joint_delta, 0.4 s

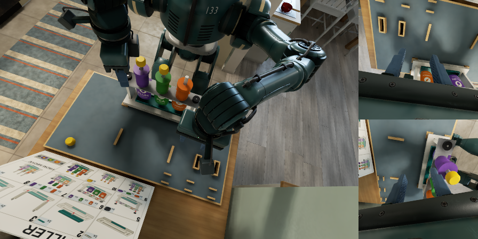R joints 129 25 -104 82 -56 98 124, 459 -105 1050, -1 1 -100, -93 -36 0, 48. L joints 113 19 -99 61 110 -99 -141, 559 126 991, 1 0 -100, -6 -100 0, 50. Torso joints 251. Base. Camera 702 63 1416, -41 2 -91, -28 95 14

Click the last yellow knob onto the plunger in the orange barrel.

R417550439457418439383500 L499500500501500501500500 B500500500
